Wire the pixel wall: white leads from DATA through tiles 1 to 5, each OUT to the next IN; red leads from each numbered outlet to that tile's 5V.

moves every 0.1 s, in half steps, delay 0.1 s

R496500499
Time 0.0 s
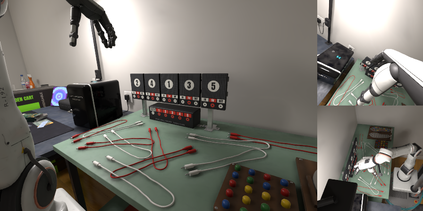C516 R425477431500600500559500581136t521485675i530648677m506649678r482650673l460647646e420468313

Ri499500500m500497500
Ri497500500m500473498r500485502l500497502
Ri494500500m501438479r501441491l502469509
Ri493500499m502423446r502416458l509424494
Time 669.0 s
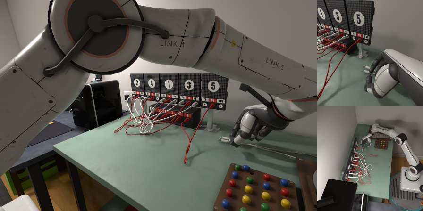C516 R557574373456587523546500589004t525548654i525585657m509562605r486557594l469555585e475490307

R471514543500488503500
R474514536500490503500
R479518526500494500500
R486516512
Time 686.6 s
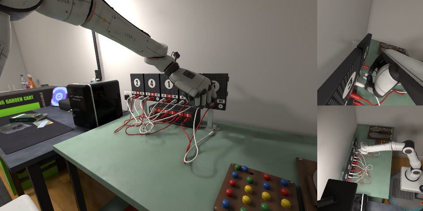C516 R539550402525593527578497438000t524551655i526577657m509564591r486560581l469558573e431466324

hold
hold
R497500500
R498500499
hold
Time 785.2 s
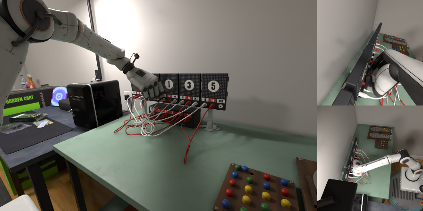C516 R490549445523592533579502438000t525552656i527578657m509564589r485561580l469560572e419474343

hold
Ri501492496
hold
Rt501507496i501494496
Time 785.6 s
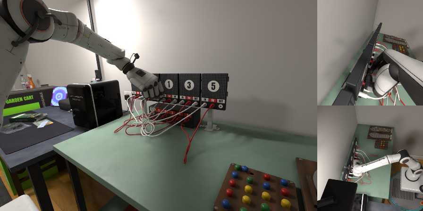C516 R490549445523592533579502438000t525552656i526578657m509564589r485561580l469560572e419474343

Rt500502499i500498499l500500499
Rt500499500i500501500l500500501
Rt500498500l500500501
Rt500497500i499502500l501500500
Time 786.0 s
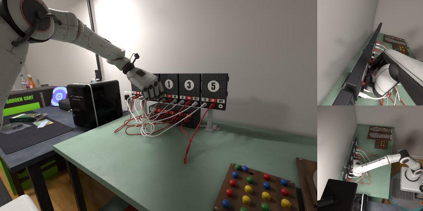C516 R490549445523592533579502438000t525552655i526579657m509564589r485561579l469560572e419474343

Rt500496500i499505500m500499502r500499502l501499501
Rt500498500m500499508l500499502
Rt500499499m500497511r500497509l501497508
Rm500498510r500498506l501498504
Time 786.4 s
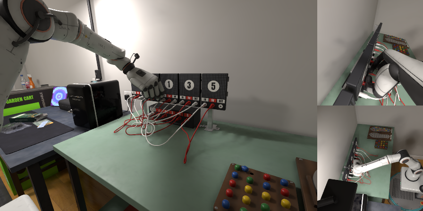C516 R490549445523591533579502438003t525548655i525583657m509563592r486560581l468559574e420474343

Ri500500499m500498506l502498507
Rm500500503r500498505l501499506
Rm500501503
Rr500499504
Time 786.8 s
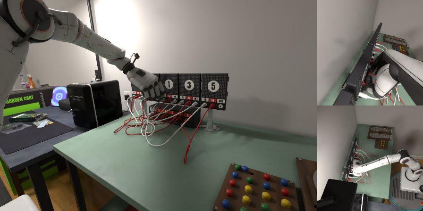C516 R490549445523591533579502438003t525548654i525585657m509560602r486557588l470556582e420474343

Rm499501502r500501502
Rm499501502r500501502
R497496500
R497490498
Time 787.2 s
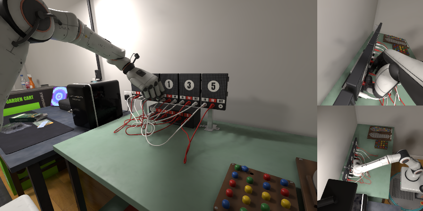C516 R490549445523592533579502438004t525548654i525585657m509561605r486557593l469556585e419474343

R490486493500500497500
R485484487498498496500
R477486481496498495500
R473490476497496493500
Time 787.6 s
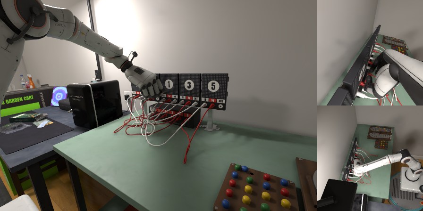C516 R489545443525591532579500439004t525548654i525585657m509562605r486557593l470556585e418473342

R476496478497496493500
R483496483497498493500
R489500492
Ri501500500
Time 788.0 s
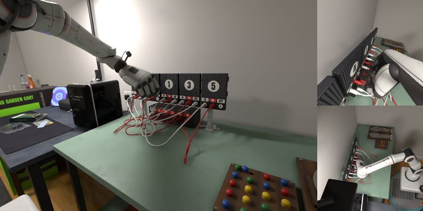C516 R485544439529590532581495441004t525548654i525585657m509562605r486557593l470556585e416469337

hold
hold
Ri499499500
hold
R496498499
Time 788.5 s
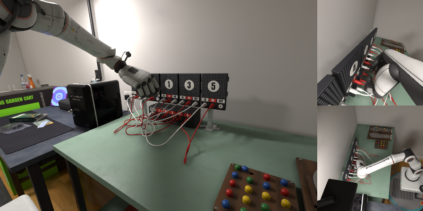C516 R485544439528591531580495441004t525548654i526585657m508562605r486557593l470556585e415469337

R492492494
R486486485
R484476471500492497500
R484470461499484492500
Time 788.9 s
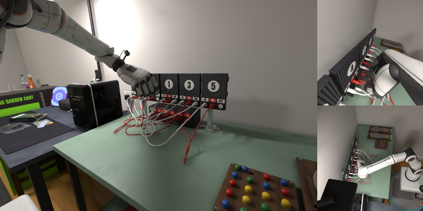C516 R483542436528590532581495441004t525548654i525585657m509562605r486557593l470556585e415468335

R489472453499472484500i501500500
R495480452500460480500
R498486447501454481500
R501488444504452481500
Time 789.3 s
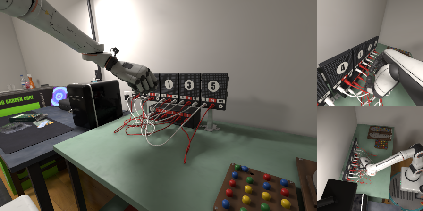C516 R482536427530587539592485463004t525548654i526585657m508562605r486557593l470556585e411461317

R500492441506452482500i499500499
R499494440506452485500
R499496440507456487500i499500500
R500500438507460487500
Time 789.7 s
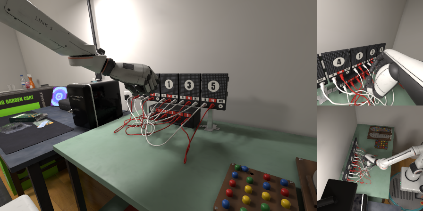C516 R482534415523582552597474497004t525548654i526585656m508562605r486557593l470556585e406457290

R501502440507462490500
R500504441505464493500
R499506443501468496500
R501510444498470496500
